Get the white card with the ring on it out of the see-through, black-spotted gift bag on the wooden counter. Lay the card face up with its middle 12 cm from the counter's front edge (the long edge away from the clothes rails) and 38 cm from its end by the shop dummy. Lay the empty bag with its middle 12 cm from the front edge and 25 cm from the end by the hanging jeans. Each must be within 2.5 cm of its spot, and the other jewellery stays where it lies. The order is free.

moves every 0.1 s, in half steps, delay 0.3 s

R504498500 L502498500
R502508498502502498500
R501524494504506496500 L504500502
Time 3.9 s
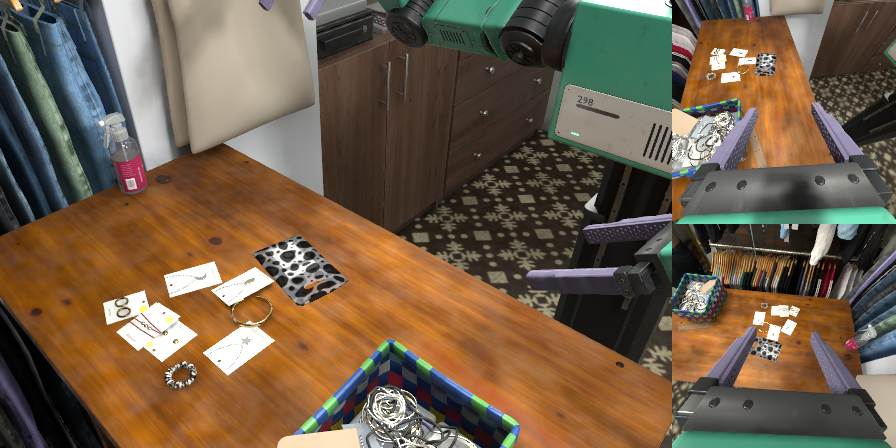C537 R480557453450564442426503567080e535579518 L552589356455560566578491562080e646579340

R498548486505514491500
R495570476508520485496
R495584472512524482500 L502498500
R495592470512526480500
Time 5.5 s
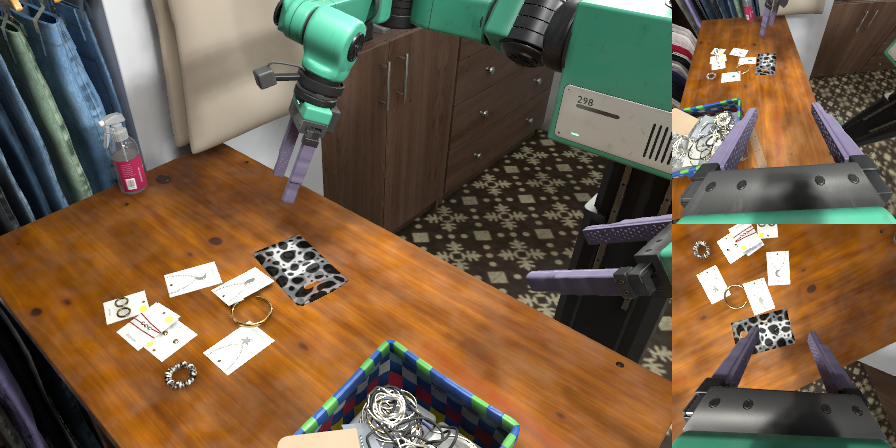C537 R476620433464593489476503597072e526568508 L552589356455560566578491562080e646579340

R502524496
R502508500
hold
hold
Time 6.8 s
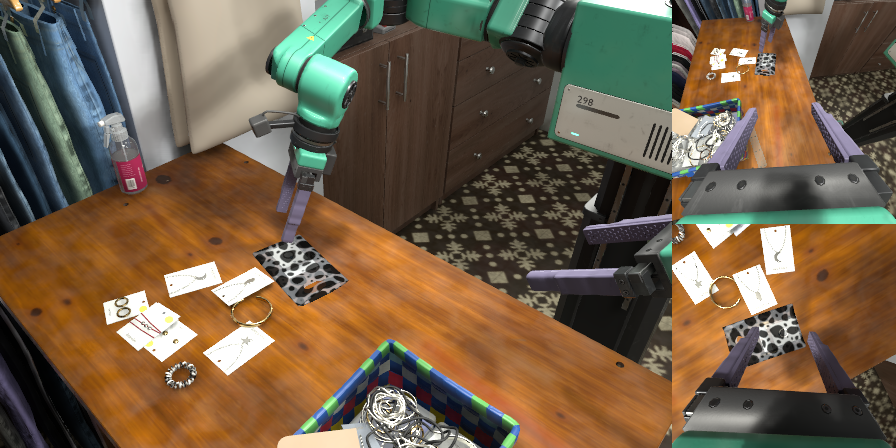C537 R475633430467594493482501598072e521563501 L552589356455560566578491562080e646579340

R486528498e491486477
R484538498e488484469
R482538498e488486467
R486536498e491486471
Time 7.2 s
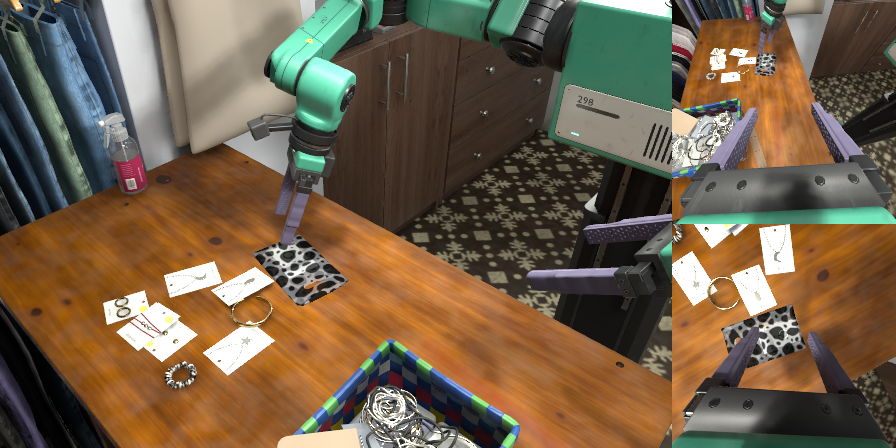C537 R474635430467594493482501598072e521563500 L552589356455560566578491562080e646579340

R492528499e493490477
R498518500e496492484
R502514502e496494486
R502512502e497496488
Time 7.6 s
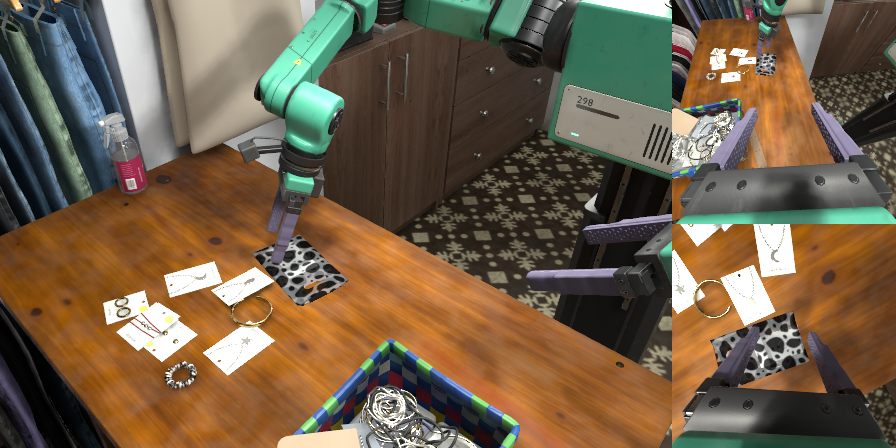C537 R470644429467594493483501599072e519559494 L552589356455560566578491562080e646579340

R502508502
R502504502
hold
hold
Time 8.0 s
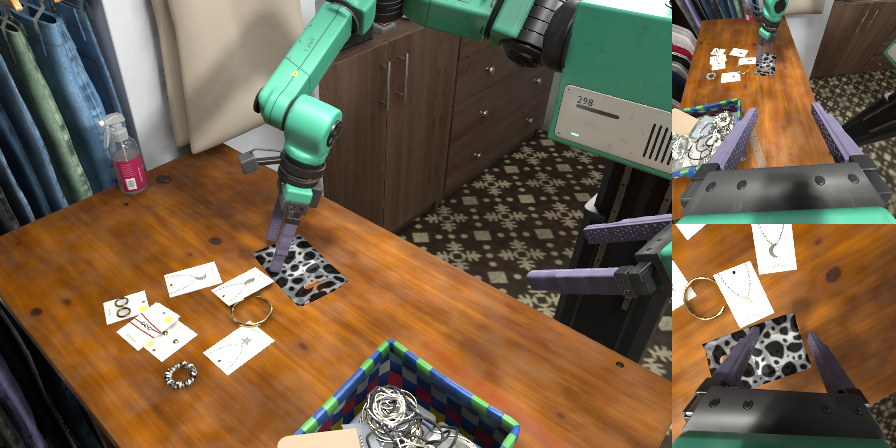C537 R470648429467594493483501598072e518558491 L552589356455560566578491562080e646579340

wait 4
R502500502
hold
hold
R504498500500500500495
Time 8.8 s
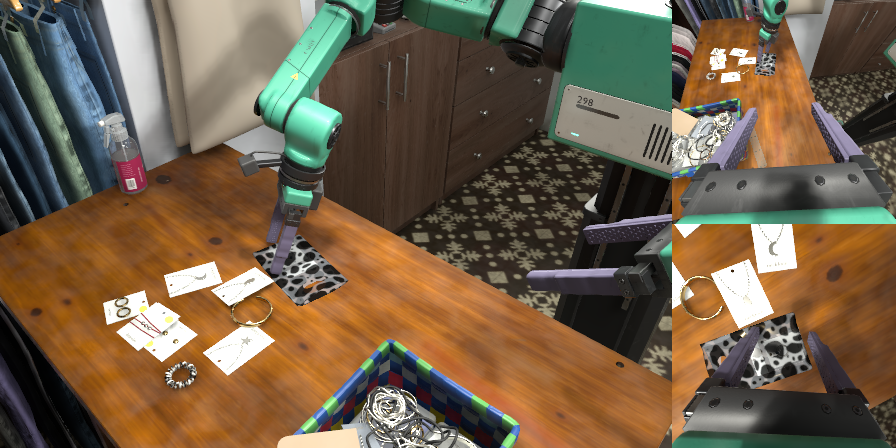C537 R470648429467594493483501598072e518558491 L552589356455560566578491562080e646579340

R504498496500500500489
R504498496
R504498496500500500493
R503498494
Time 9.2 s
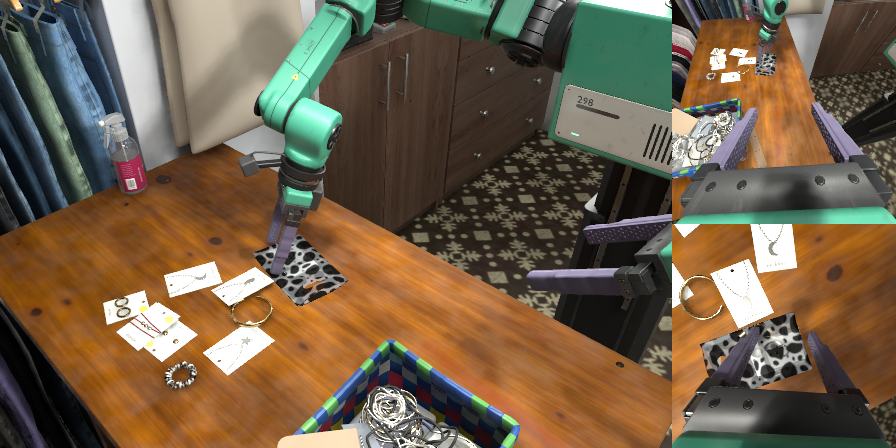C537 R470649429467594493483501598068e518558491 L552589356455560566578491562080e646579340

R503498494500500500496
R504498496
R504498496
hold
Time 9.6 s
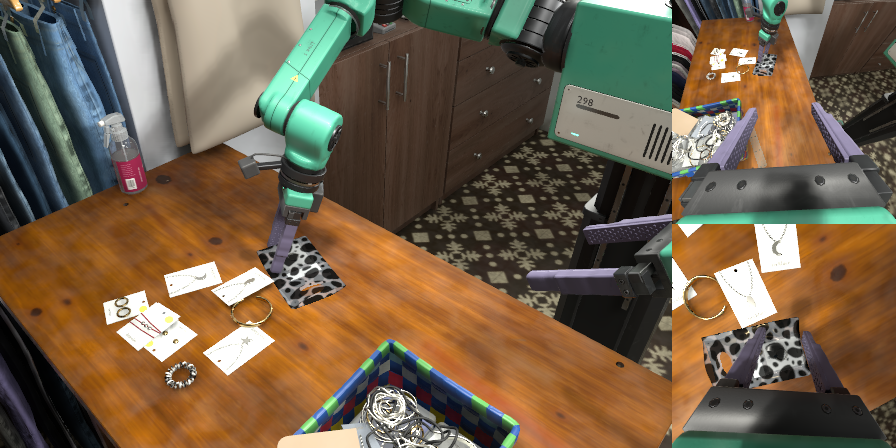C537 R470649428467594493483501598054e518558489 L552589356455560566578491562080e646579340

hold
R502498502
hold
hold
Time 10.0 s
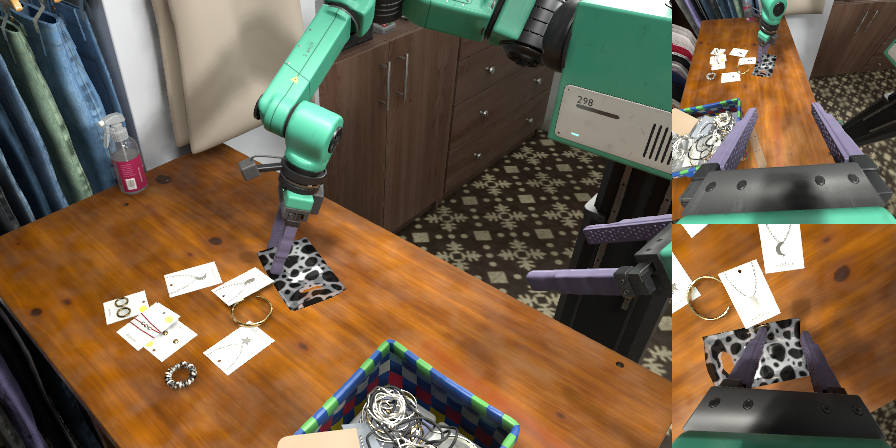C537 R470649427467594493483501598050e517557488 L552589356455560566578491562080e646579340

R502492502500500500503
R502484504
R503478508498498500500
R505476511498492500491
R510484517498486498500
R513492521496482498484
R513498523496480496500
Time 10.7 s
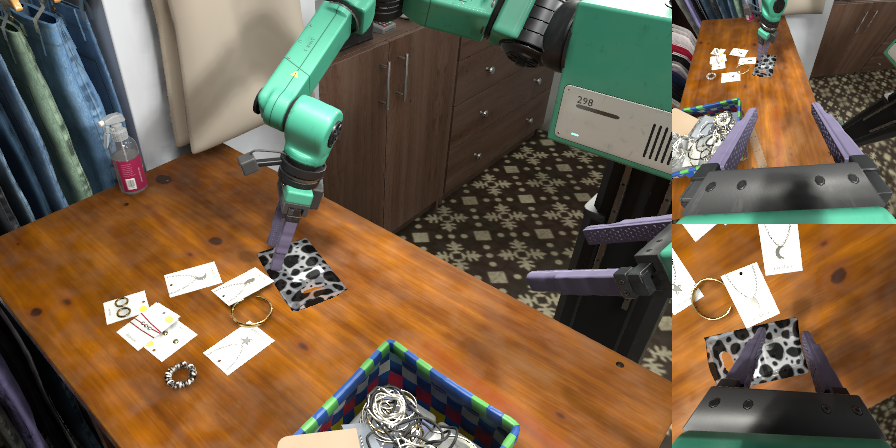C537 R470646427467594492482502598053e518557491 L552589356455560566578491562080e646579340

R513500523496480496493
R513500521496480498500
R513500521498480498500
R512504515498486498500
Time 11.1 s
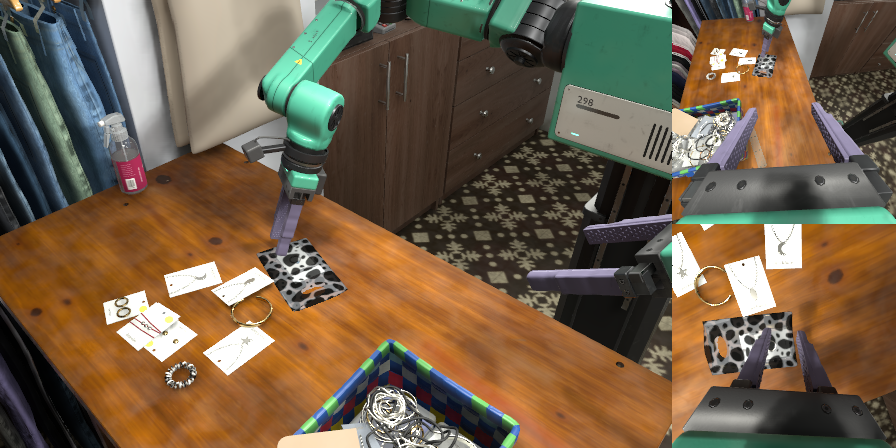C537 R472644431470594486470505595037e521561500 L552589356455560566578491562080e646579340

R509508509498492498500
R505512505500496500500
R502514504500498500497
R502510502
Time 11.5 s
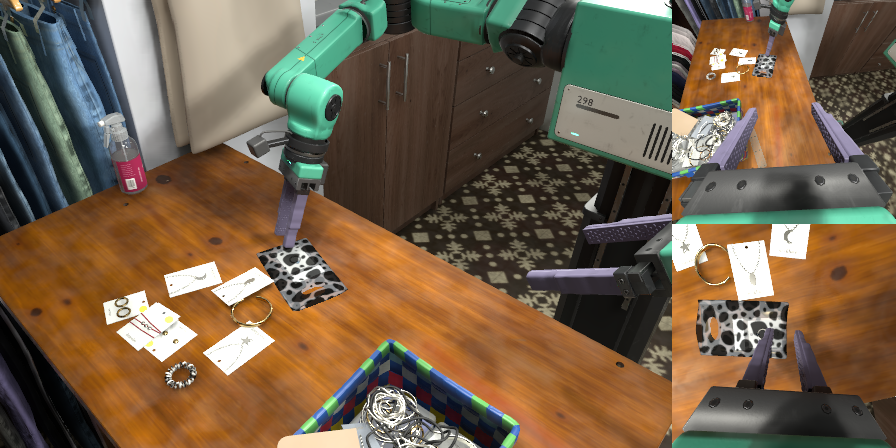C537 R474645435474594479457508590030e525569508 L552589356455560566578491562080e646579340

R504506500
R506502497498500500494
R505498495496500498487
R505496495494500497500
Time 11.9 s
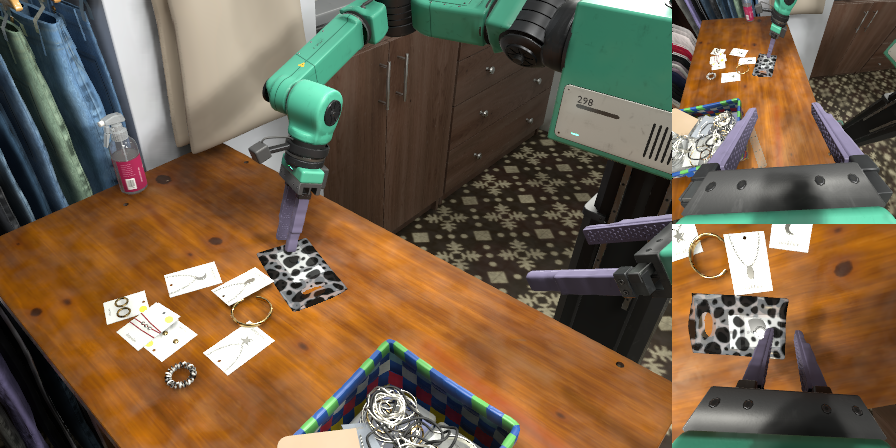C537 R475648436475594479455508589027e525570508 L552589356455560566578491562080e646579340

R505498495494500497493
R507498495492500497500
R507498495492500497495
R505496493494500497500
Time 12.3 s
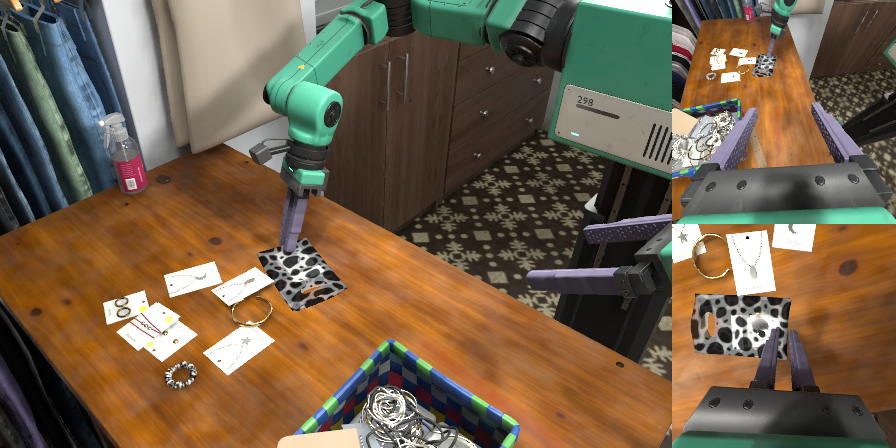C537 R475648435476594476456511589014e525570508 L552589356455560566578491562080e646579340

R505496493
hold
hold
hold
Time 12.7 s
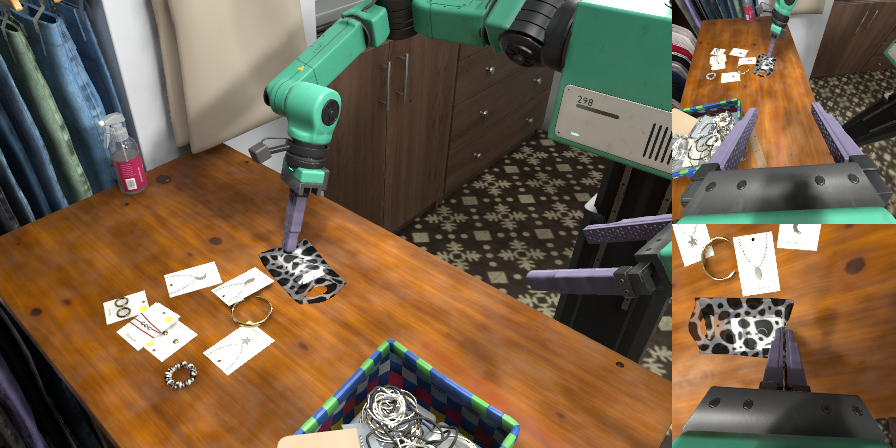C537 R476648433478593471456517588002e526572509 L552589356455560566578491562080e646579340

hold
R506494503
R509492505502500500500
R513486507504500496500
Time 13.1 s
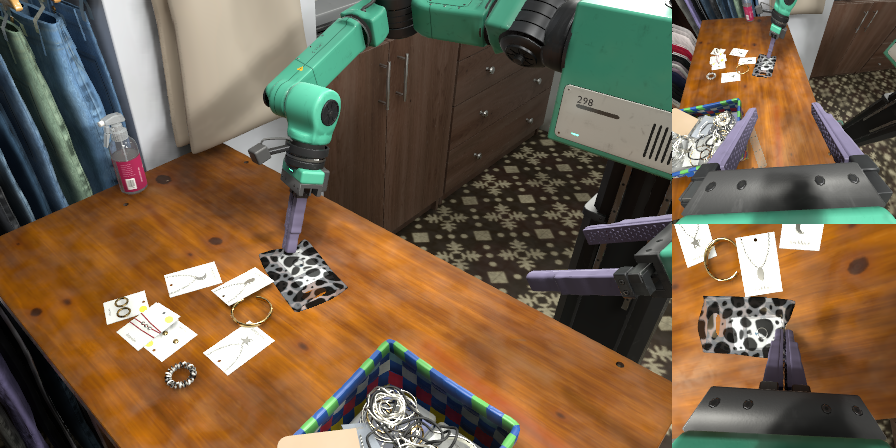C537 R476648433479593471456518588002e526571509 L552589356455560566578491562080e646579340

R515478506505500491500
R513472505507500487500
R508470503508500483500
R506468499508500481500
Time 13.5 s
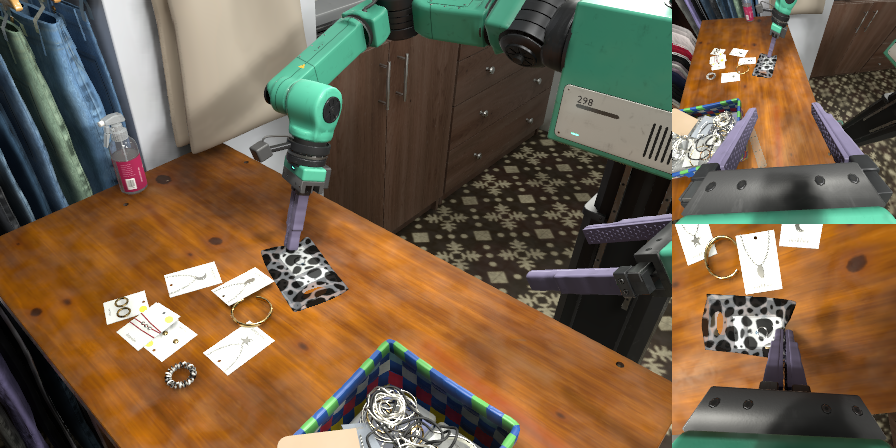C537 R477647433480594472456517588002e527572510 L552589356455560566578491562080e646579340

R506470497508500483500
R506476497507500487500
R504482498505500491500
R504490500
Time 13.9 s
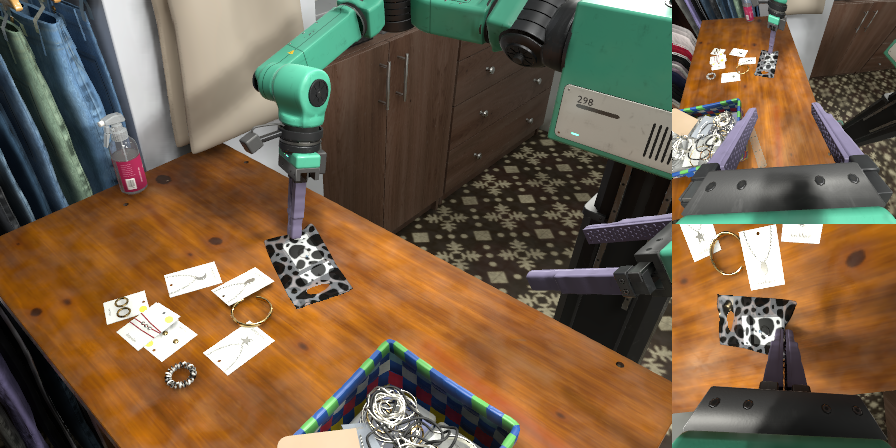C537 R479641434491597477458517589002e524567506 L552589356455560566578491562080e646579340

hold
hold
R502494500502500496500
R502488498505500491500
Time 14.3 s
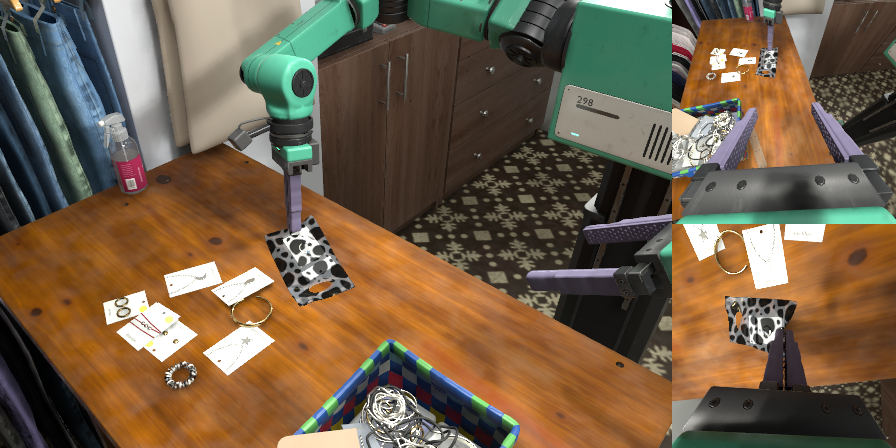C537 R479637433498598481460517590002e522562502 L552589356455560566578491562080e646579340

R501482494507500487500
R501476488508500485500
R500472486507500487500
R502470484503500492500
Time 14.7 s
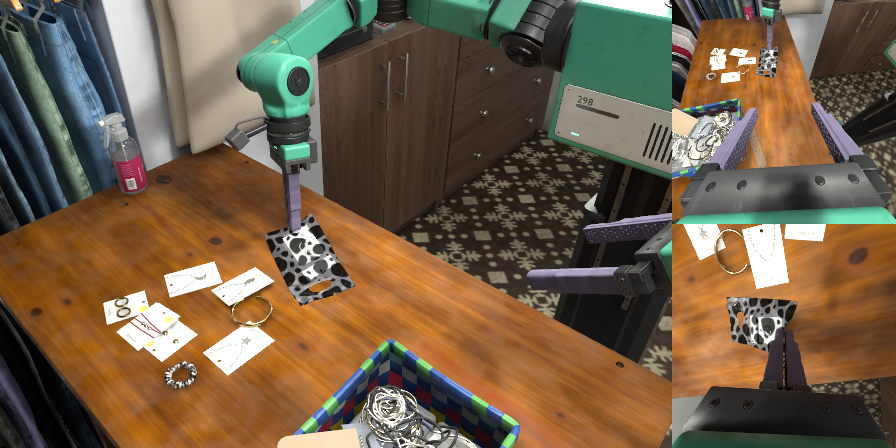C537 R479636433501598482460517590002e521560499 L552589356455560566578491562080e646579340

R504468481502500496500
R504468481
R506470481498500502500
R508472479496502504500
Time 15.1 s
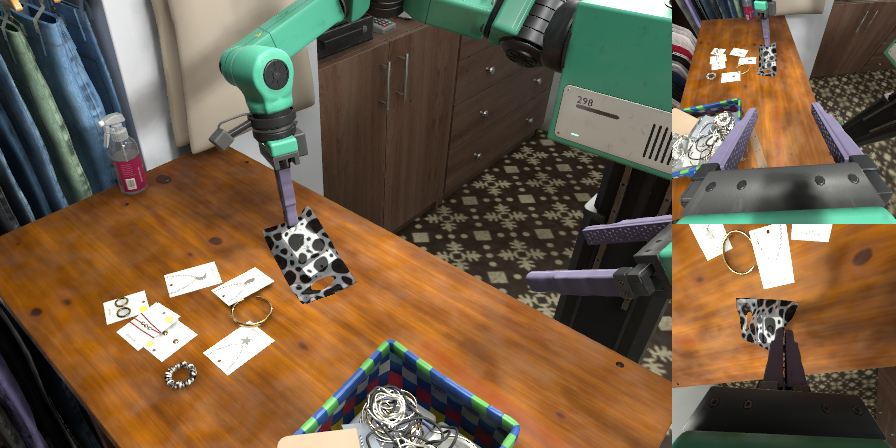C537 R479631430511599487462516591002e519556492 L552589356455560566578491562080e646579340

R508474479497500506500
R510476479497500506500
R508482483
R507488491498500504500
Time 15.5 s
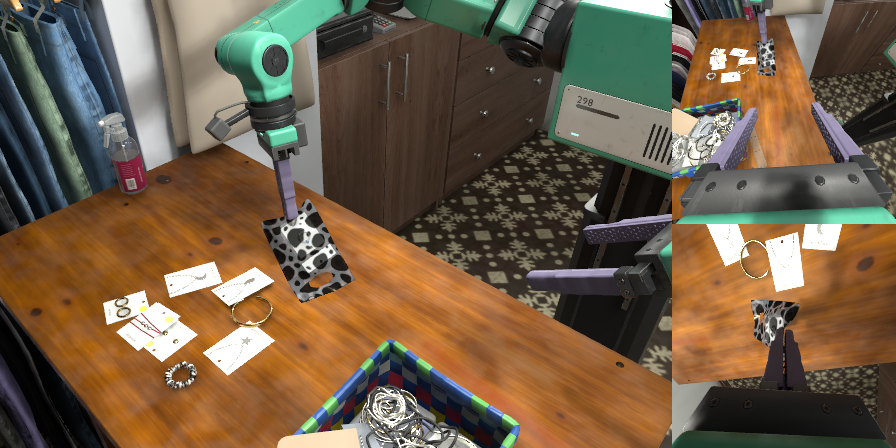C537 R479625425510599486462517591002e519553489 L552589356455560566578491562080e646579340

R506492497
hold
hold
hold
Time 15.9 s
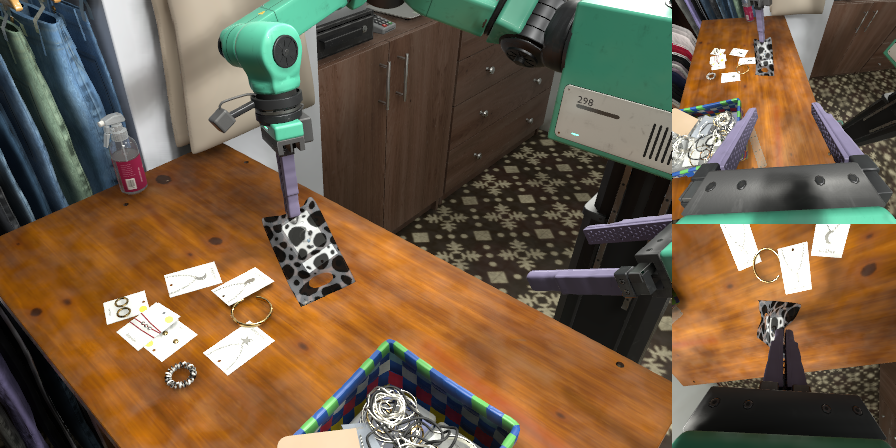C537 R481621421506599485461516591002e519551489 L552589356455560566578491562080e646579340

R504496496498500500500
R507492489496502500500
R510488481492502501500
R513484472490502501500e498508502
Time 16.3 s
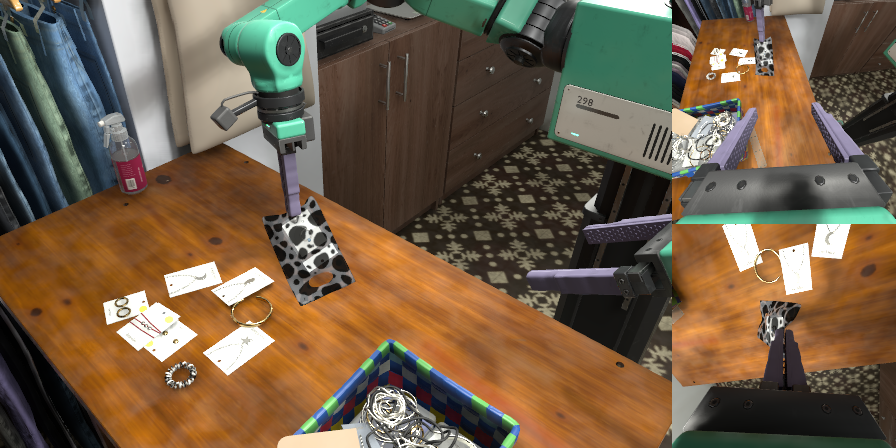C537 R481621421505599484461517591002e519551489 L552589356455560566578491562080e646579340

R515482470488502501500e498506500
R515484472488502501500
R511488477490502501500
R508492485494502501500
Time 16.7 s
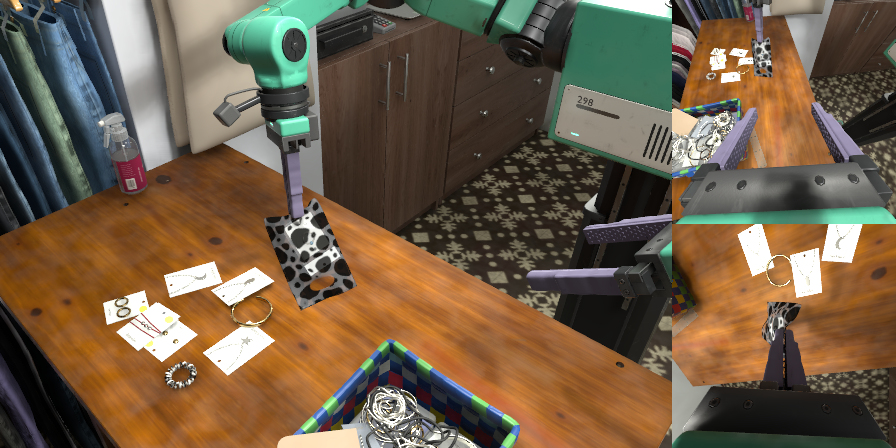C537 R483618416505598479462522590002e519552490 L552589356455560566578491562080e646579340

R507496493
hold
hold
hold
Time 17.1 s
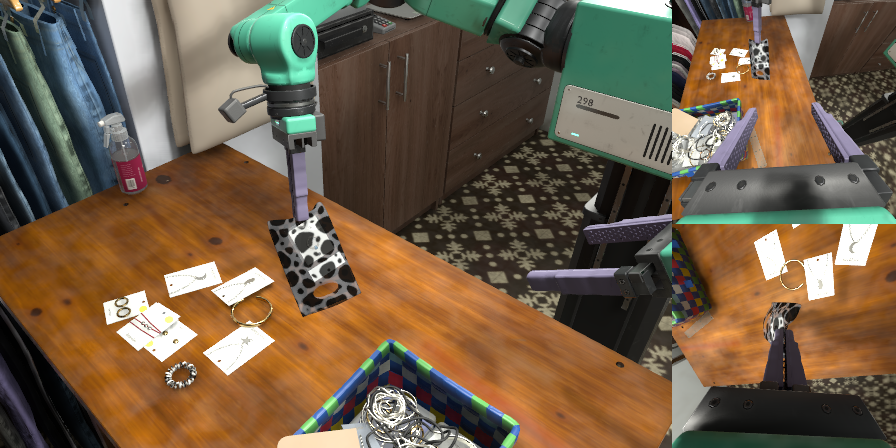C537 R484617412504596473463526589002e520552490 L552589356455560566578491562080e646579340

R504498500504500504500
R505496495509498507500
R509494491518494512500
R511494489524494515500
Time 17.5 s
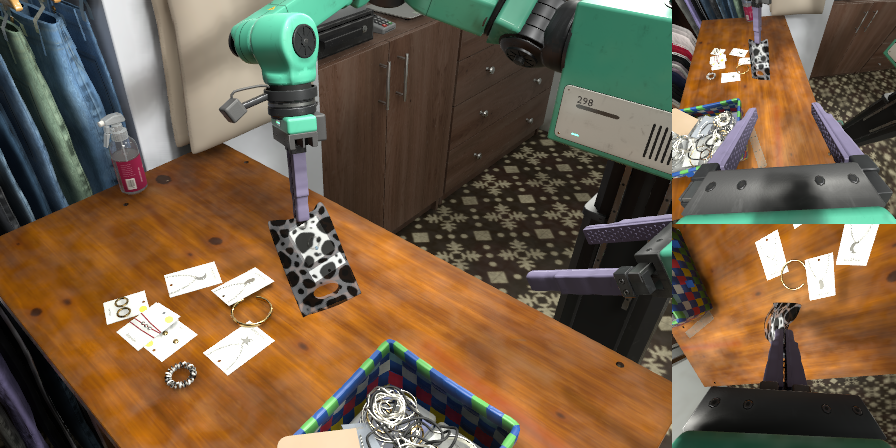C537 R484617412503596473463526589002e520552490 L552589356455560566578491562080e646579340

R513494486526494517500
R514494486526492517500
R513494488528492519500
R511494489528494517500
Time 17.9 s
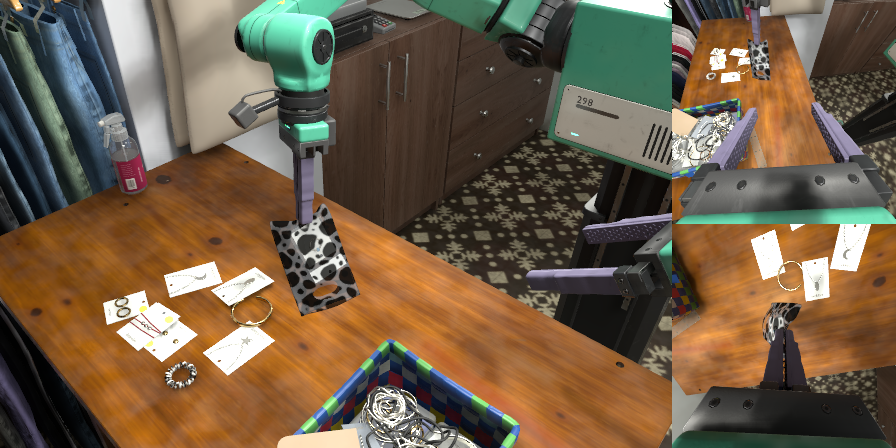C537 R486616409495599487458510590002e520547483 L552589356455560566578491562080e646579340

R511496489528494517500e506490435
R511496491526494515500e503500441
R509496493520494512500e503504455
R505496495513496509500e502506468
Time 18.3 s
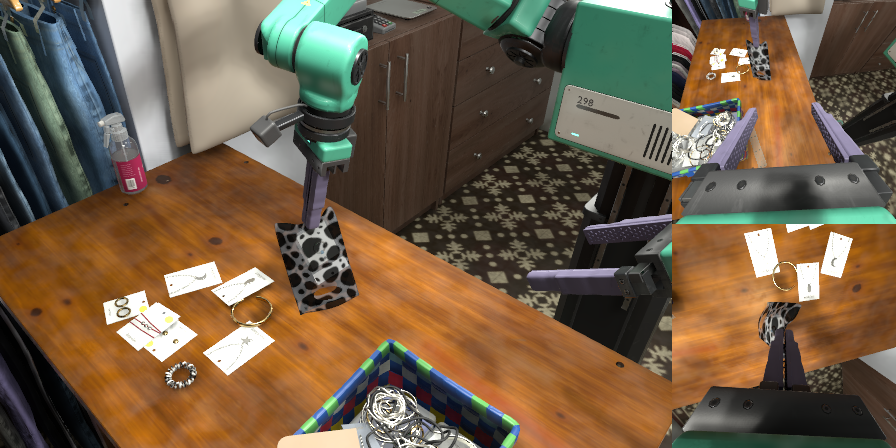C537 R488615406482598507454485587002e522540470 L553589356455560566578491562080e646579340

R504498500507498505500
hold
hold
hold
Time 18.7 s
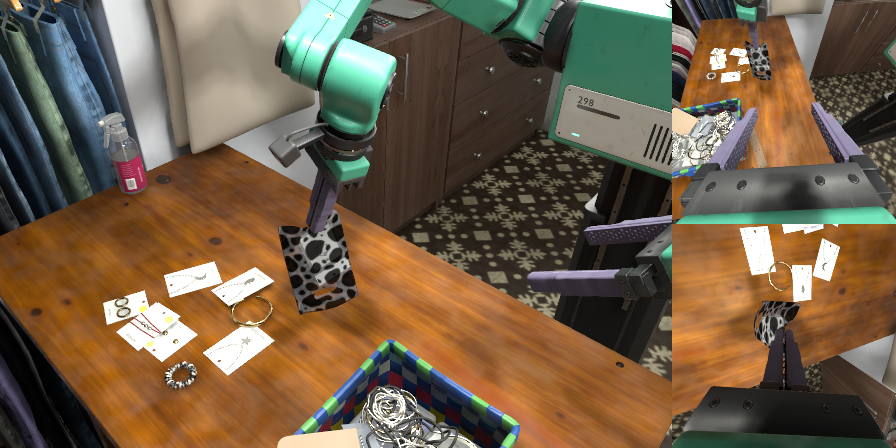C537 R489615404474595520453470583002e523540461 L553589356455560566578491562080e646579340

hold
hold
R500498502
hold
R500500504
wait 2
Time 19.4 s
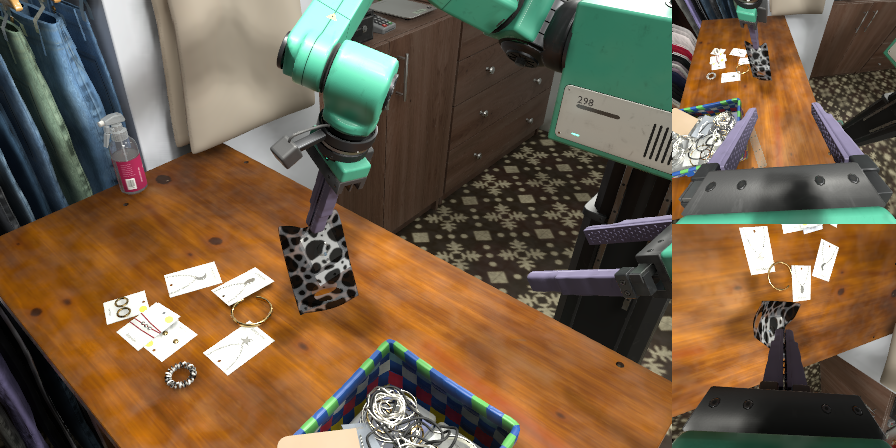C537 R489615404474594520452470583002e523540461 L553589356455560566578491562080e646579340

hold
R506498501498504500500 L498506514499496506500
R513498505496510498500e495508505 L491514527497492512494
R519498508492518499500 L483524542496488521500
R525498509488526499500 L474532555495484527489
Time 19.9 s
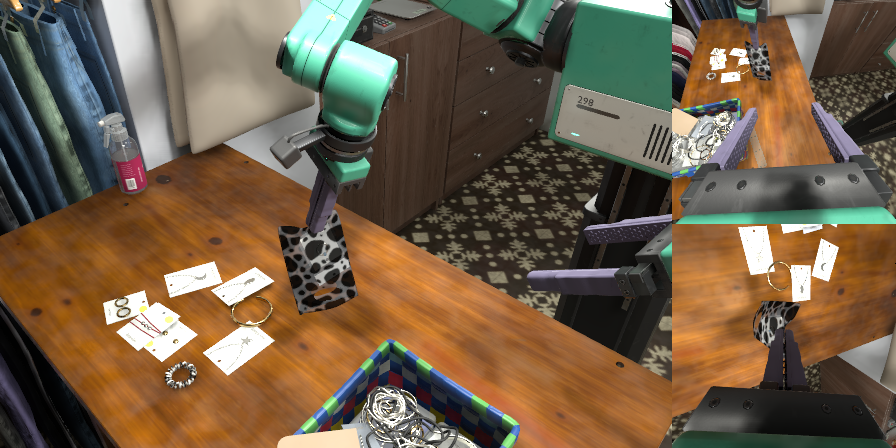C537 R489615405474594520452470583002e523540461 L553589356455560566578491562080e646579340

R529498509486528500500 L473536564496482531500
R529498509486530498500 L473538566496482531496
R529498509488530497500 L471540566494480531500
R529500509488530499500 L471538564494480533496
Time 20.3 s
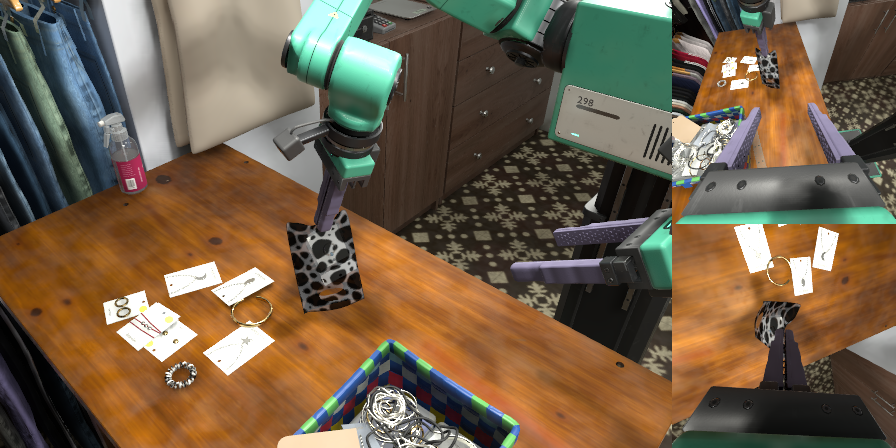C537 R493615405477596517463475590002e522540464 L548595364442555560573503569069e654584341

R527498509486528500500 L473534560496482531500
R525498507488526497500 L477532559498484530495
R525498507488526497500 L477530565496484531500e495598545
R527500507488528499500 L476530567496484531496e489636582
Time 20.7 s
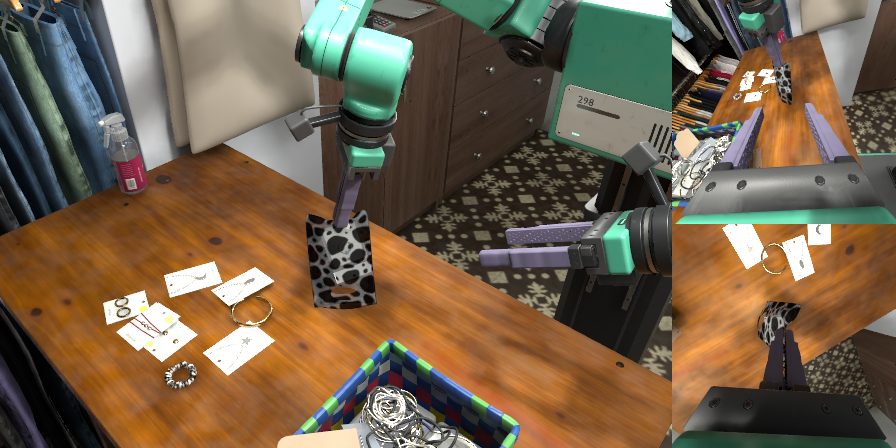C537 R499615407480597512484485598002e522539469 L542603378423542548560521577061e662589344

R527498509486528500500 L475530563496482533500e492646620
R529498511486528498500 L477534561496480533500e497630649
R529498509486528498500 L480530553495482527500e499596647
R527496509488528499500 L486524538496486519500e500556619
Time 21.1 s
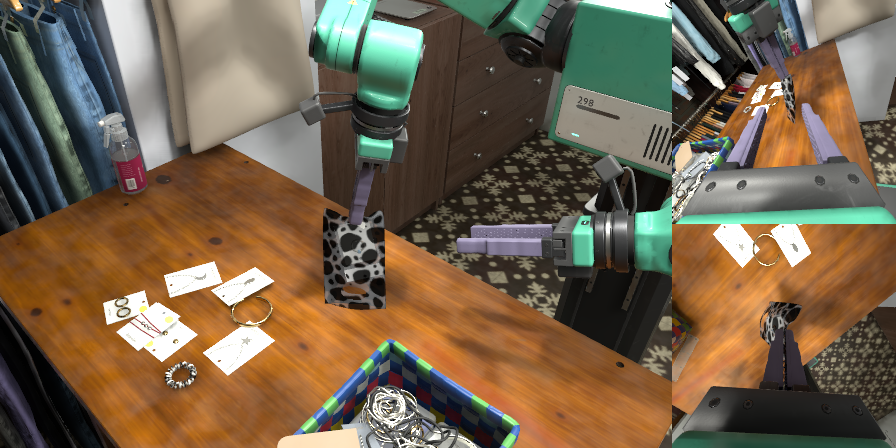C537 R504615408483598506504495600002e523539475 L537610391411525538545535582052e661608353

R523498505490524499500 L492514519499490510500
R516500502494518499500 L499506506500496504497
R510498499496510498500 L502502500500500500497
L502500500500500500497
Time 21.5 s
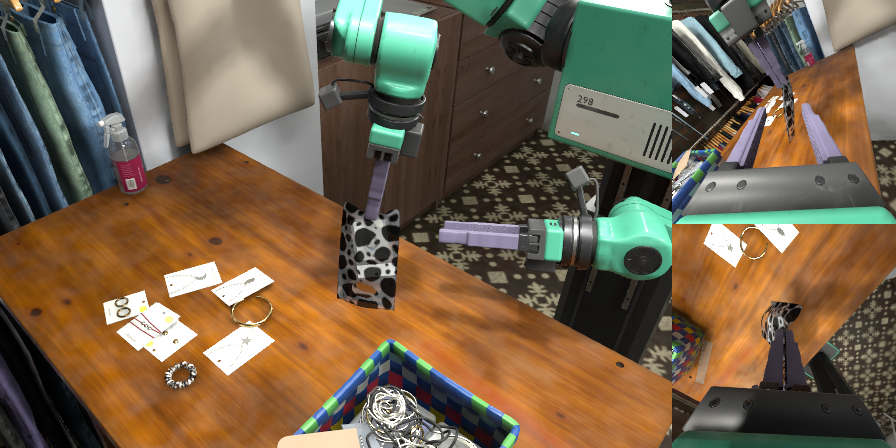C537 R510614410484599499525505597002e523539481 L532616402404508527527545585052e661629382

hold
L502498502
hold
hold
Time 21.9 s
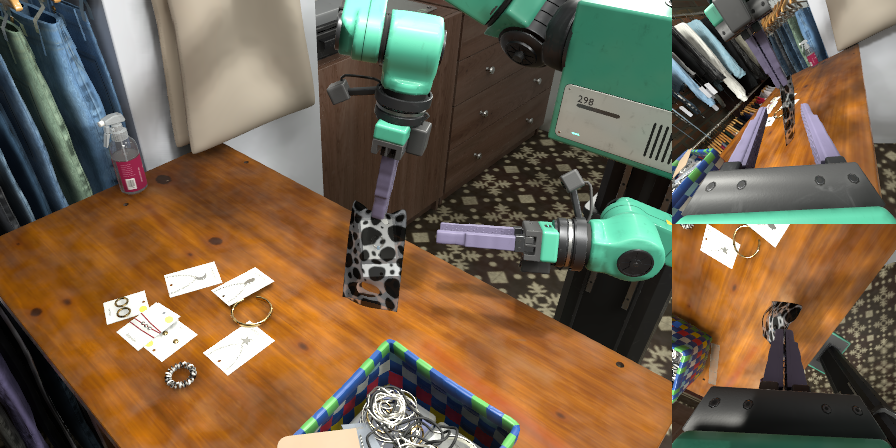C537 R512614410485599497534508594002e524539483 L532617403403506525525545586049e661630385

hold
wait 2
R504500500 L504498500
hold
R504498500 L504498500
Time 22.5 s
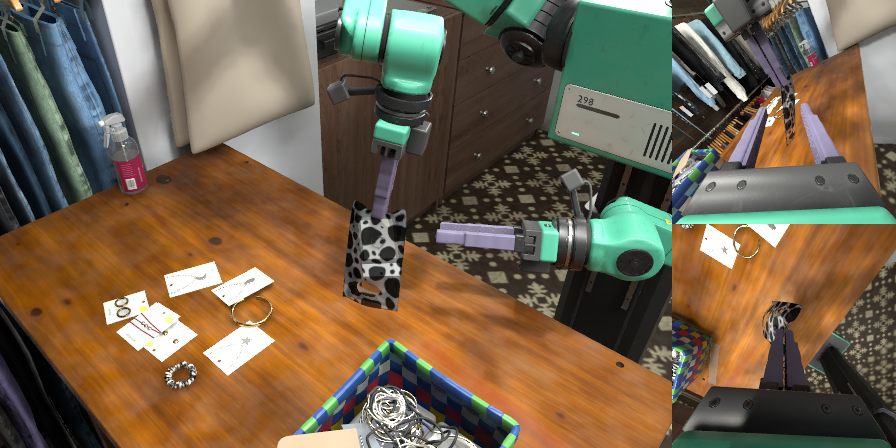C537 R512614410485599497533508594002e524539483 L532617403403506525525545586049e661630385

hold
hold
L495498505
L485500508500502502495
L473502509500506502500e468508500
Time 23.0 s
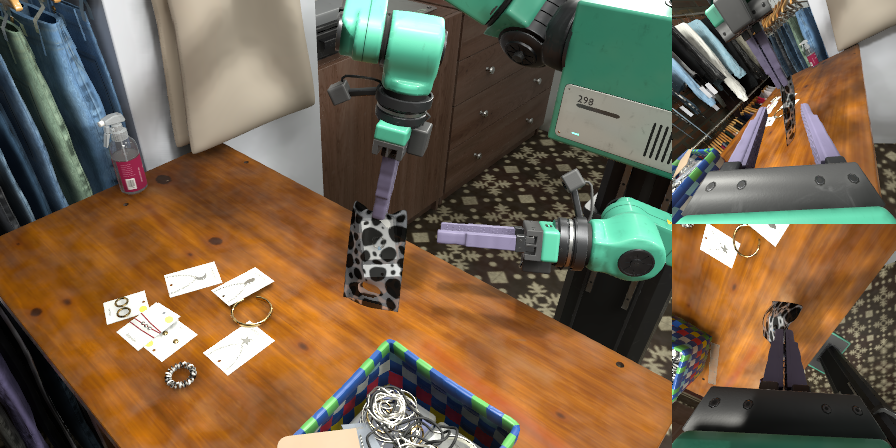C537 R512615410485599497533508594002e524539482 L532617403403506525525545586049e662630385

L461502513502508502491e456508501
L455500515502508502500
L455500515502508502496
L457502513502506502500
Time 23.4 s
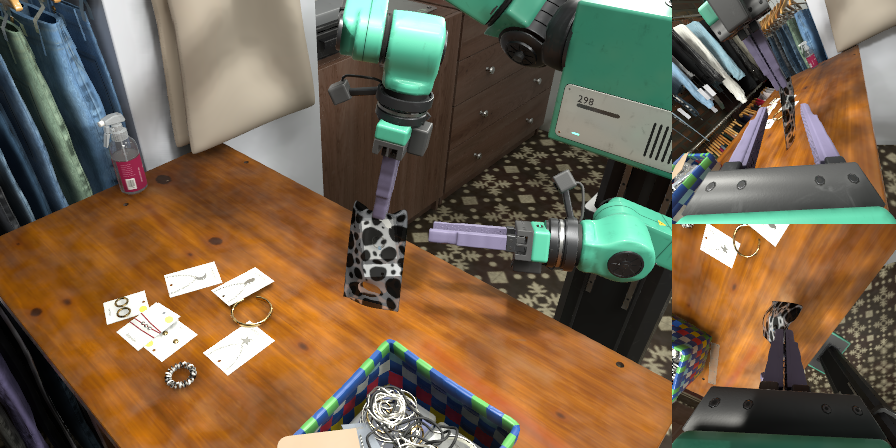C537 R512615410485599496533508594002e524539482 L528617404404505527526545585044e658631386

L461502513500506502494
L469500512
L477498509500502500500
L487498506
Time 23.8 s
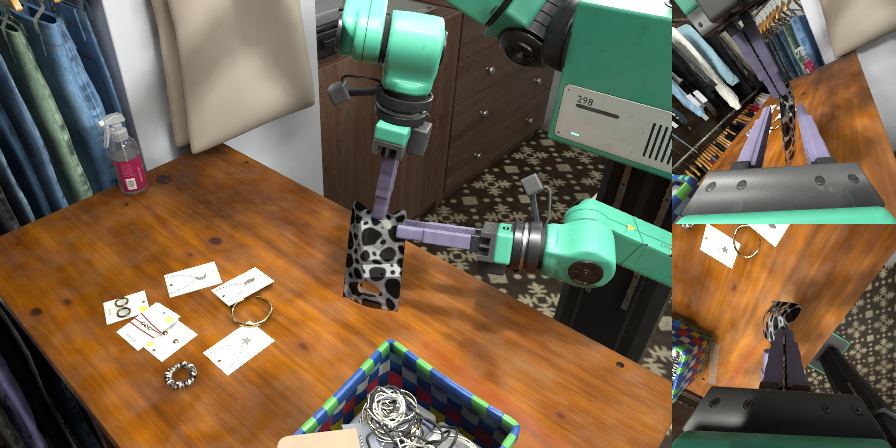C537 R512615410485599497533508594002e524539482 L518618407405504532530544585036e647631384

L494500503
hold
L502498502500500500497
L502498502500500500486
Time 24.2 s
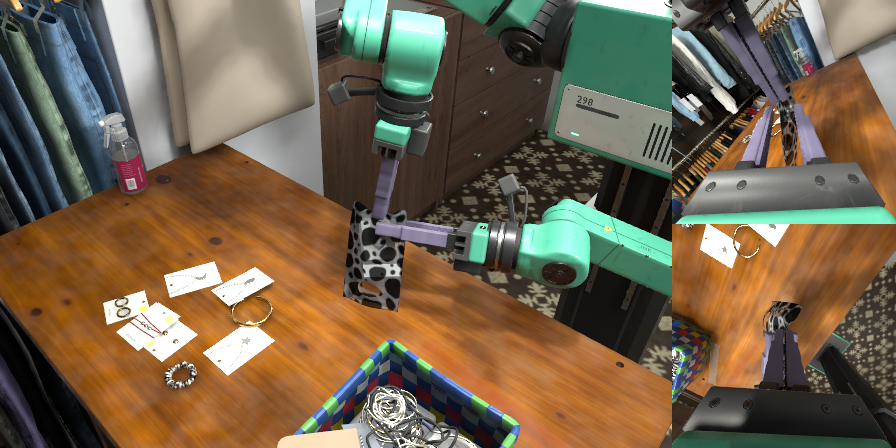C537 R512615410485599496533508594002e524539482 L512618409406503534532544584030e641631384

hold
hold
L504498500500500500492
hold
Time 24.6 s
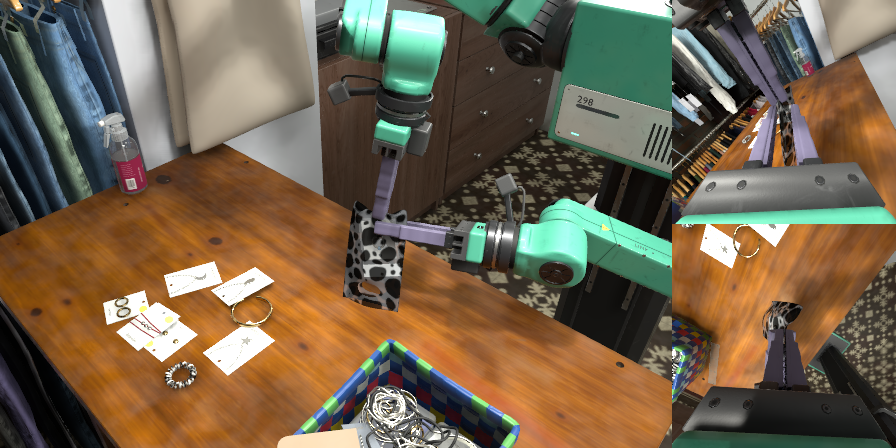C537 R512615410485599496533508594002e524539482 L511618409406503534532544584016e640631384

L504498500500500500503
hold
L502498500500500500497
hold
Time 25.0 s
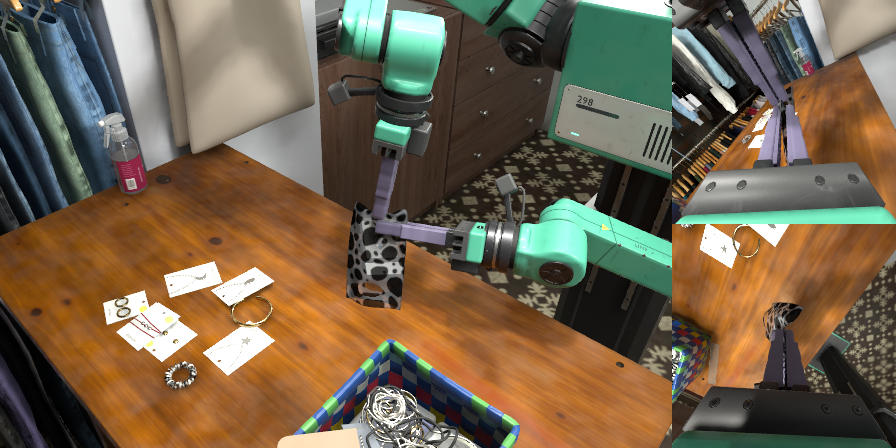C537 R512615410485599497533508594002e524539482 L511618409406503534532544584006e640631384

hold
hold
L504498504500502500504
hold
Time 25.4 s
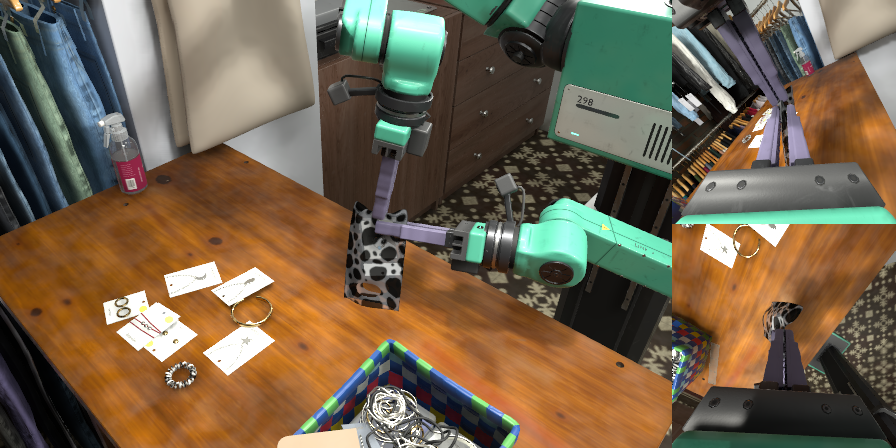C537 R512615410485599496533508594002e524539482 L511618409406504534532544584007e640631384

hold
L502498502500500502500
hold
L504498502500500500500
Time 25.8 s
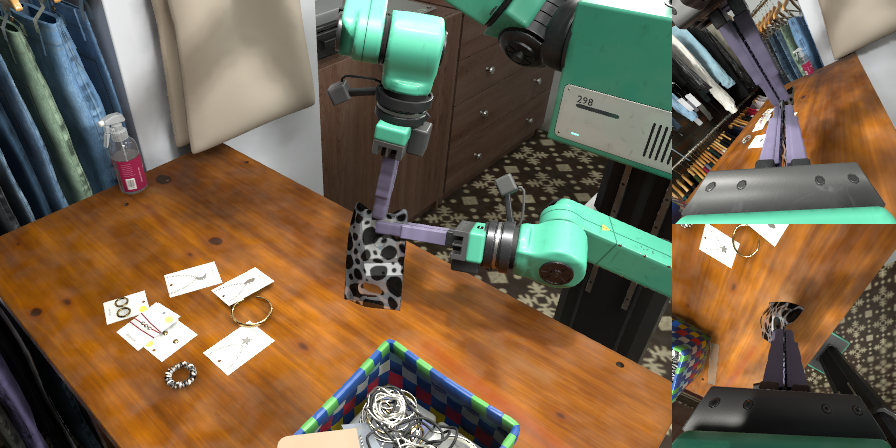C537 R512615410485599497533508594002e524539482 L511618409406504535533544584004e640631383

hold
hold
L502500502
L502502500
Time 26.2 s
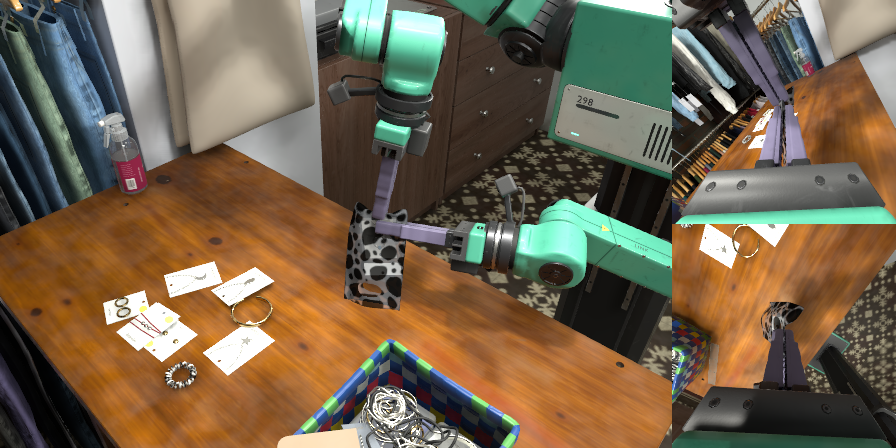C537 R512615410485599497533508594002e524539482 L511618409406503534532544584004e640631384

L500506498
L500510498
L498510498
L498510496
